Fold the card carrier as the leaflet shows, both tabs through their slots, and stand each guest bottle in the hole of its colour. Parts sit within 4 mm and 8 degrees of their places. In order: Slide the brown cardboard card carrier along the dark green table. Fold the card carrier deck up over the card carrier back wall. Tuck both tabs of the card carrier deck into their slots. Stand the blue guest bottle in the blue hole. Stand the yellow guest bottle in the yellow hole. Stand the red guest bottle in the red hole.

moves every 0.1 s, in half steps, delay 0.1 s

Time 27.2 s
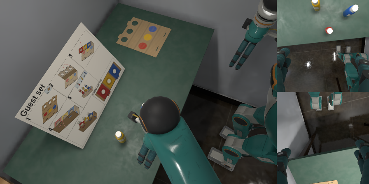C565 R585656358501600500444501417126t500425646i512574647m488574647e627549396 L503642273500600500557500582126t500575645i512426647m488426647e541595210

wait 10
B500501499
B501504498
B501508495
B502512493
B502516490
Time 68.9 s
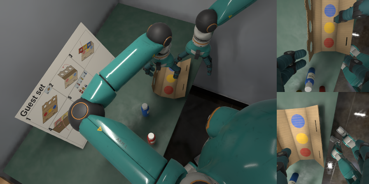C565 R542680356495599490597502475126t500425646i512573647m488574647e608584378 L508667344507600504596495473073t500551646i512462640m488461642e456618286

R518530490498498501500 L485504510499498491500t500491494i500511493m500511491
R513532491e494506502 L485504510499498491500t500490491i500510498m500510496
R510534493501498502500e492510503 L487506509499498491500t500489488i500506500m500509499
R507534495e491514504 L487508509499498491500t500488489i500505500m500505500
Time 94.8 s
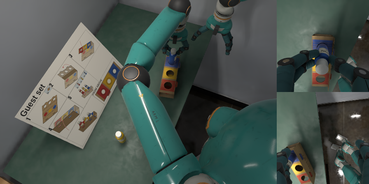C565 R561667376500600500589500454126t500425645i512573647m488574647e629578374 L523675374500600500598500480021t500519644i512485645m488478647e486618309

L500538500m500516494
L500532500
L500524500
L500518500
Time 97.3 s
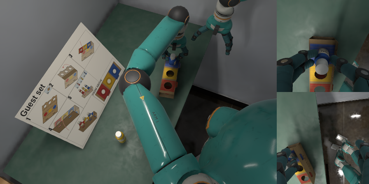C565 R561667376500600500589500454126t500425645i512573647m488574647e629578374 L523684375500600500598500480027t500523644i512482645m488475646e487623309

L498484497t500510501i500487501m500493501
L499464498m500496500
L491452487i500494500
L479450466
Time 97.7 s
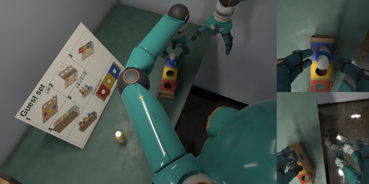C565 R561667376500600500589500454126t500425645i512573647m488574647e629578374 L522680374500600500598500480045t500532646i512470647m488469647e486621309

L463464443t500501500
L451484422
L444498412497500500500
L446500411
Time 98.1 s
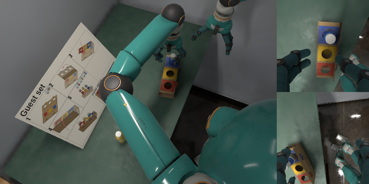C565 R561667376500600500589500454126t500425645i512573647m488574647e629578374 L515672363500600501598500480049t500534646i512467646m488467646e472617301

L444500410
L443500411
L444500412
L443500411
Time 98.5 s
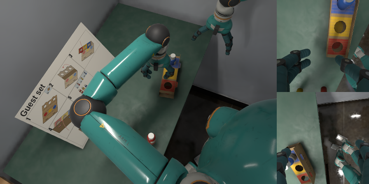C565 R561667376500600500589500454126t500425645i512573647m488574647e629578374 L503672343500600500598500480049t500534646i512467646m488467646e456617285

L444500410
L446500411
L444500412
L443502411
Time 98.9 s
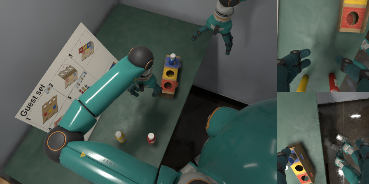C565 R561667376500600500589500454126t500425645i512573647m488574647e629578374 L490672323500600500598500480049t500534646i512467646m488467646e444616264

L444500412
L444500412
L448500419
L454500427
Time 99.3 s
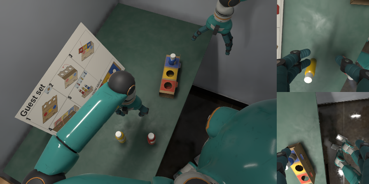C565 R561667376500600500589500454126t500425645i512573647m488574647e629578374 L477672303500600500598500480049t500534646i512467646m488467646e439612239

L462498439
L468500447
L478500464
L490500485
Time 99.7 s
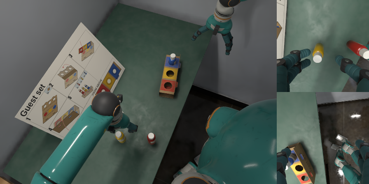C565 R561667376500600500589500454126t500425645i512573647m488574647e629578374 L469672289500600500598500480049t500534646i512467646m488467646e441606220

hold
hold
L498502501t500499500i500501500m500501500
L497514500
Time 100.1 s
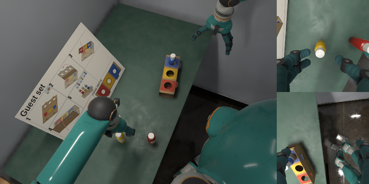C565 R561667376500600500589500454126t500425645i512573647m488574647e629578374 L467672287500600500598500480049t500534646i512467646m488467646e442605218

L497530500
L497542500
L497546500e497514507
L500542500e496512505
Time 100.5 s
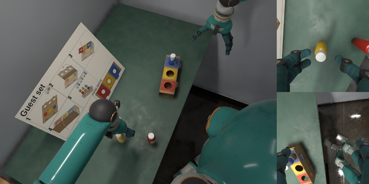C565 R561667376500600500589500454126t500425645i512573647m488574647e629578374 L467678287500600499598500480048t500533646i512468646m488468646e441608218

L500532500e498510504
L502520499
hold
hold
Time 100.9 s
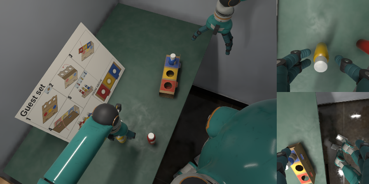C565 R561666376500600500589500454126t500425645i512573647m488574647e629578374 L466685287500600500598500480048t500533646i512468646m488468646e441610219

Lt500496500i500504500m500504500
Lt500488500i500512500m500512500
Lt500488500
Lt500488500i500512500m500512500
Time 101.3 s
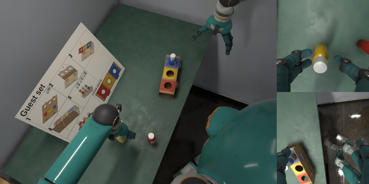C565 R561667376500600500589500454126t500425645i512573647m488574647e629578374 L467685287500600499598500480041t500529646i512471647m488472647e441610219

Lt500497499i500502499m500502499
Lt500493497i500505498m500505498
Lt500487495i500509497m500509497
Lt500485495i500511497m500511497
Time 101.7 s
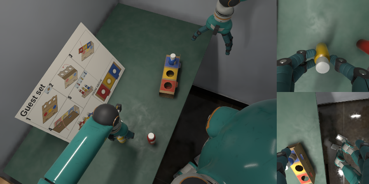C565 R561667376500600500589500454126t500425645i512573647m488574647e629578374 L467685287500600499598500480025t500521645i512479646m488479646e441610219

Lt500486495i500511497
Li500512497m500511497
hold
hold
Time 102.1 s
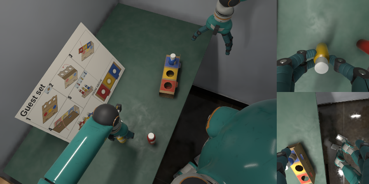C565 R561667376500600500589500454126t500425645i512573647m488574647e629578374 L467685287500600499598500480023t500519645i512479646m488480646e441610219

L500478500
L500456500
L500436503
L503426508
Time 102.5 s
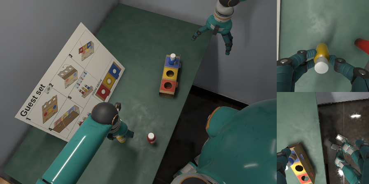C565 R561667376500600500589500454126t500425645i512573647m488574647e629578374 L466681287500600500598500480022t500519645i512480647m488480646e441608218

L521432530
L542448556
L554472574
L560492583e492520615
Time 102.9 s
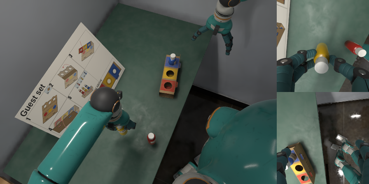C565 R561667376500600500589500454126t500425645i512573647m488574647e629578374 L471666293500600500598500480022t500519645i512480647m488480646e440606226

L561500584
L562500586
L564500585
L564500585
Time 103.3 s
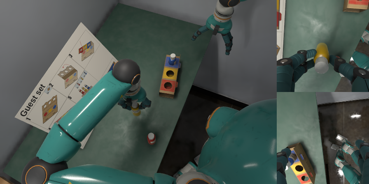C565 R561667376500600500589500454126t500425645i512573647m488574647e629578374 L485665312500600499598500480022t500519645i512480647m488480646e441611252

L561500584
L561500584
L563500583
L564500585e557496585
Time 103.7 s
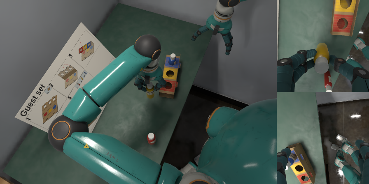C565 R561667376500600500589500454126t500425645i512573647m488574647e629578374 L499665331500600499598500480022t500519645i512480647m488480646e450614275

L560500583
L559500581
L552502571
L544504560
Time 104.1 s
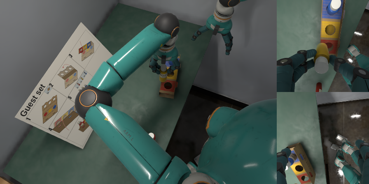C565 R561667376500600500589500454126t500425645i512573647m488574647e629578374 L512665349500600499598500480022t500519645i512480647m488480646e464614294

L530514540
L518520522
L506516508
hold
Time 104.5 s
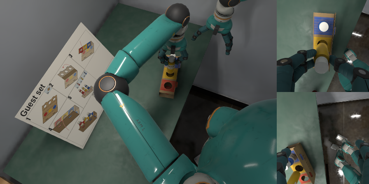C565 R561667376500600500589500454126t500425645i512573647m488574647e629578374 L520668359500600499598500480022t500519645i512480647m488480646e473615301

hold
hold
L500508497
L501520494
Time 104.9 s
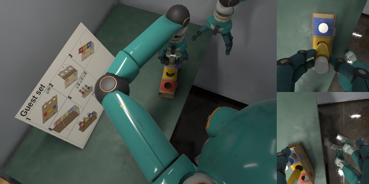C565 R561667376500600500589500454126t500425645i512573647m488574647e629578374 L520669359500600499598500480022t500519645i512480647m488480646e473615301

L501530494
L500534497
L500540500
L500542500
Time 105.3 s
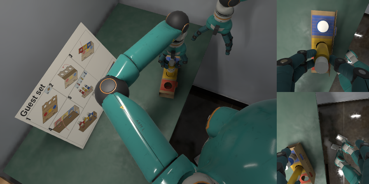C565 R561667376500600500589500454126t500425645i512573647m488574647e629578374 L520675358500600499598500480022t500519645i512480647m488480646e472619301

L502540499
L502534499
L500528500
L500520500
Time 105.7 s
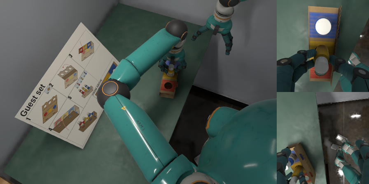C565 R561667376500600500589500454126t500425645i512573647m488574647e629578374 L520684358500600499598500480022t500519645i512480647m488480646e472623301

L500510500
hold
Lt500488496i500512495m500512496
hold
L500500500500500500500
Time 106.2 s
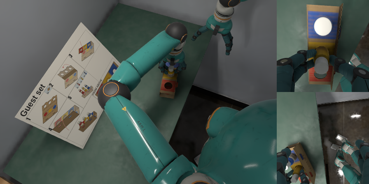C565 R561667376500600500589500454126t500425645i512573647m488574647e629578374 L520685358500600500598500480022t500519645i512480646m488480646e472624301

hold
hold
hold
L500500500
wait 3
Li500511497m500510497
Lt500494498i500505498m500505498
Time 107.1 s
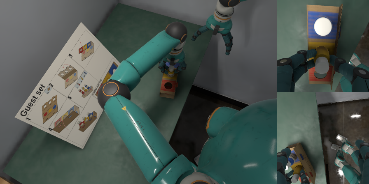C565 R561667376500600500589500454126t500425645i512573647m488574647e629578374 L520685358500600500598500480024t500520645i512479646m488480646e472624301

Lt500501500i500499500m500499500
Lt500502500i500498500m500498500
Lt500503500i500497500m500497500
Lm500498500
Lt500501500i500500499m500499500
Lt500509500i500492500m500492500
L499498498t500509500m500492500
L499484498t500509500i500493501
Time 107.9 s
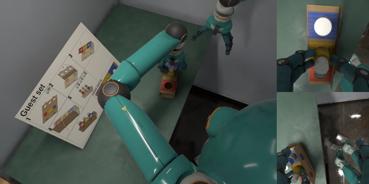C565 R561667376500600500589500454126t500425645i512573647m488574647e629578374 L520685358500600500598500480031t500524645i512476646m488476646e472624301

Rm500499500 L498464501
R491500487t500510501i500491500m500491500 L497446502
R476502466500498500500t500513501i500489500m500488500 L494434502i500499500
R461504447500494500500t500512500i500489500m500489500 L471436508
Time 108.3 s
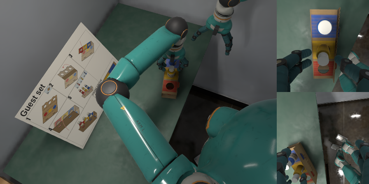C565 R560667375500600500589500454126t500427646i512572647m488571647e629578374 L520678358500600500598500480046t500533645i512469647m488469646e472620301

R452504434500494500500t500508499i500490499m500490499 L439452518
R447504424500494500500t500506499i500490499m500489499e428484494 L417474524
R442504421500492500500t500505500i500490500m500489500e416482488 L406490526
R440506417500492500500t500506500i500489500m500488500e415486486 L412500524
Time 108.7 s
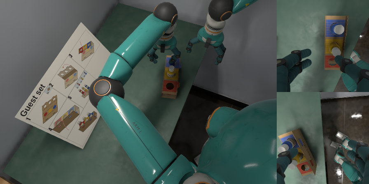C565 R551668361500600500590500457099t500441646i512557647m488556647e616575374 L508667361501600500598499480047t500533645i512469646m488469646e469614298

R441506415498494501500t500507500i500488500m500487500e412488478 L424504521
R441504415498494501500t500508500i500489500m500488500e410490472 L438500519
R441504415498492501500t500508500i500488500m500488500 L450500513
R441504415498492501500t500508500i500489500m500495500 L470500509
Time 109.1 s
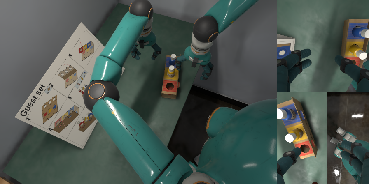C565 R537669343501600500593500462078t500448646i512544647m488542646e596573369 L491667366501600499598499480047t500533645i512469646m488469646e466614296

R441506415500492500500t500508500i500495500m500495500 L488502504
R439506416500492500500t500509500i500496500m500496500 L498500501
R442506416498492501500t500510500i500498500
R442506416498494501500t500502500i500496500e428506445
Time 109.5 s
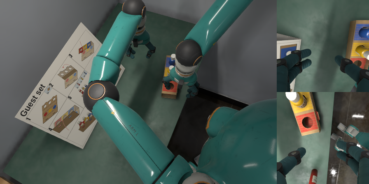C565 R524670324501600500595499468060t500458646i512535647m488535647e576573360 L487667367501600500598499480047t500533645i512469646m488469646e466614296

R441504415500494503500t500505499i500493499m500494499
R441504415501492502500t500502500i500499500m500499500
R443504418500492500500t500507499i500496499m500496499
R446504423498494501500t500502500i500503500m500502500
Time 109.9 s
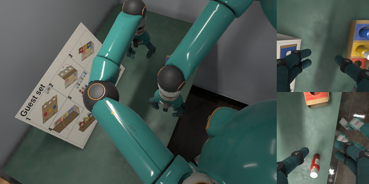C565 R511671305500600501596500473050t500464645i512530646m488531646e560576347 L487667367500600500598500480047t500533645i512469646m488469646e466614296

R451506429498494501500
R462504449
R483502475
R497500495
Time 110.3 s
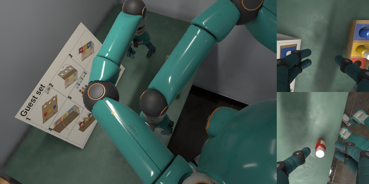C565 R500672290501600500597499477049t500466645i512532646m488532646e549581335 L487667367500600500598500480047t500533645i512469646m488469646e466614296

R500500500500498500500
R500500500500498500500
hold
hold
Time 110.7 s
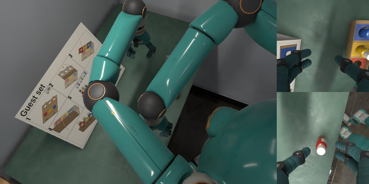C565 R500672289500600500598500478049t500466645i512533646m488532646e549581335 L487667367500600500598500480047t500533645i512469646m488469646e466614296

L491500487500498500500
L477500467500496500500
L462498449500496500500
L453498435500494500500
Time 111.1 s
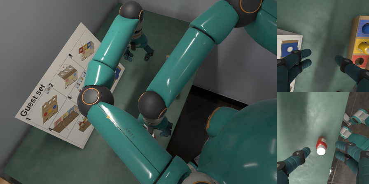C565 R500672289500600500598500478049t500466645i512533646m488532646e549581335 L484667363500600500598500482047t500533645i512469646m488469646e463614293

L447498427499492498500
L444498420499492498500
L442498416498492501500
L442498416498492501500
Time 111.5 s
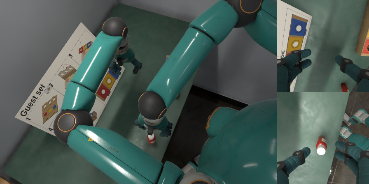C565 R500672289500600500598500478049t500466645i512533646m488532646e549581335 L472667346500600500599500487047t500533645i512469646m488469646e450614277

R497500495 L444498422499492498500
R491500487500498500500 L448498429499492498500
R486500480 L458498439
R486500480501498502500 L466498451498496501500
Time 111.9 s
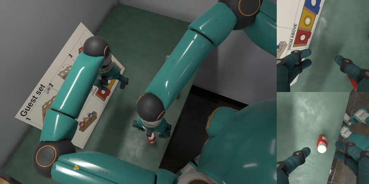C565 R498672288500600500598500479049t500466645i512533646m488532646e548582334 L460666329500600500600500493047t500533645i512469646m488469646e442613259

R490500485 L479500470
L492500489499498498500
hold
hold
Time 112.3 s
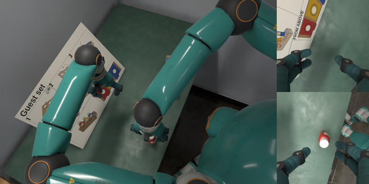C565 R496672285500600500598500480049t500466645i512533646m488532646e547583331 L456666324501600500600499495047t500533645i512469646m488469646e440612251

R500504500
R500516500t500502500i500498500m500499500
R501532502t500506500i500496500m500496500
R501544502t500502500i500499500m500499500
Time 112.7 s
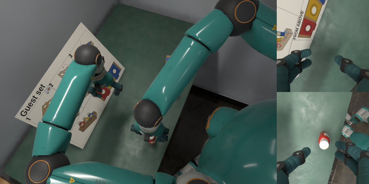C565 R497675285500600500598500480048t500467645i512532646m488532646e546583331 L456666324501600500600499495047t500533645i512469646m488469646e441612251

R500550500t500499500m500501500
R500544500
R498534501
R498520501
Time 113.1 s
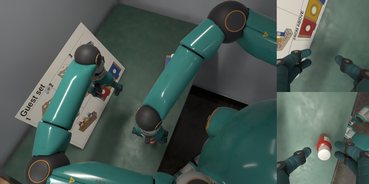C565 R497684285500600500598500480047t500467645i512531646m488532646e544589330 L456666324501600499600499495047t500533645i512469646m488469646e441612251

hold
hold
Rt500504500i500496500m500497500
Rt500512500i500489500m500489500
Ri500489500
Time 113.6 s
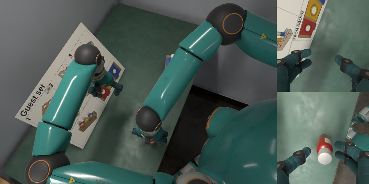C565 R496686285500600500598500480047t500467645i512531646m488532646e543590330 L456666324501600500600499495047t500533645i512469646m488469646e441612251

Rt500512500i500489500m500489500
Rt500505500i500495500m500496500
Rt500499500i500501500m500496500
Rt500503499i500497499m500499500
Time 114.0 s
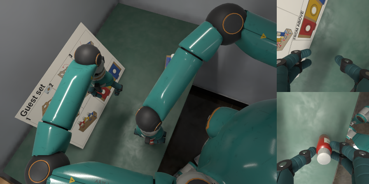C565 R496686285500600500598500480026t500479646i512522647m488521646e543590330 L456666324501600499600499495047t500533645i512469646m488469646e441612251

Rt500509497i500492498m500494499
Rt500515495i500489497m500492498
Rt500511496i500491497m500493497
Rt500511496i500491497
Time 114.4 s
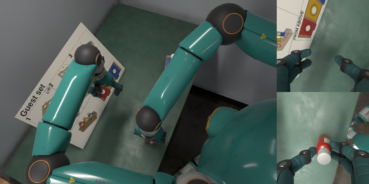C565 R496686285500600500598500480024t500480645i512521647m488520647e543590330 L456666324501600499600499495047t500533645i512469646m488469646e441612251

hold
Rm500493498
Ri500490497
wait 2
R500480500
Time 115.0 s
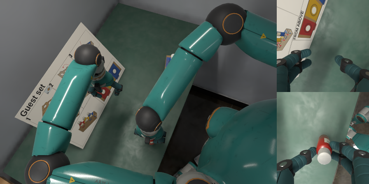C565 R496686285500600500598500480023t500480645i512521647m488520646e543590330 L456666324501600499600499495047t500533645i512469646m488469646e441612251

R500460500
R502442499
R503432505
R509430528m500492498e530454523
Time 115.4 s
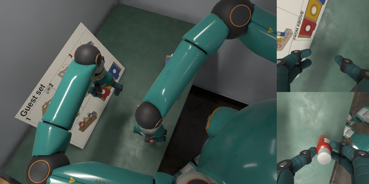C565 R497676285499600500598501480023t500480645i512521647m488520646e545586331 L456666324501600500600499495047t500533645i512469646m488469646e441612251

R518440553t500513496i500489497m500491498
R525464575t500514495i500487496m500490497
R532490588t500515495
R533500594m500489497
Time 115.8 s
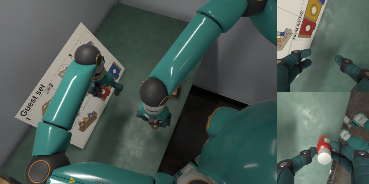C565 R501666298499600500598501480023t500480645i512521647m488520646e553578339 L456666324501600499600499495047t500533645i512469646m488469646e441612251

R533500596
R533500596
R533500594
R531500590
